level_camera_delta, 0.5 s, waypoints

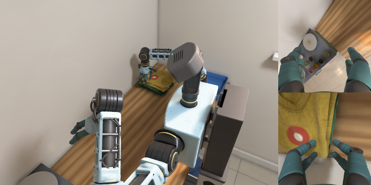R 14 904 1252, 3 99 9, -50 10 -86, 40, tips 18 -28 131, 19 28 131, -19 28 131, -19 -28 131. L -185 586 477, -39 91 16, 92 37 16, 112, tips 19 66 131, 19 -66 131, -19 -66 131, -19 67 131. Base. Camera 987, -3 63 77, 100 4 0

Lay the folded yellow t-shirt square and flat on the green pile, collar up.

R510503492499500500501t500500500i500501500m500501500r500499500 L500500500500500500500t500500500i500500500m500501500r500500500 B500500500
